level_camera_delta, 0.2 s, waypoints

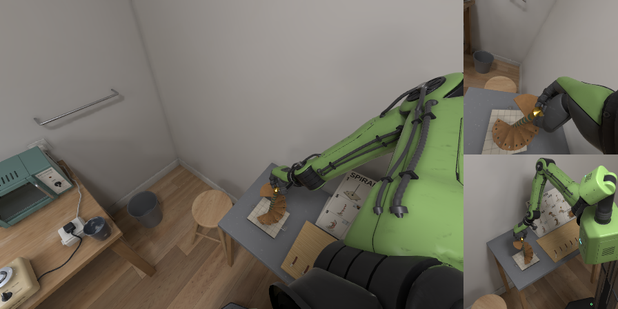R 179 617 413, 4 100 -2, -36 4 93, 15, tips 15 31 124, 24 63 126, 6 59 124, -10 43 56. Base. Head -29 46. Camera 859, 0 72 70, 100 0 0

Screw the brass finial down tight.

R497500498499500500487t498499500i500501500m499502501r500500500 B500500500
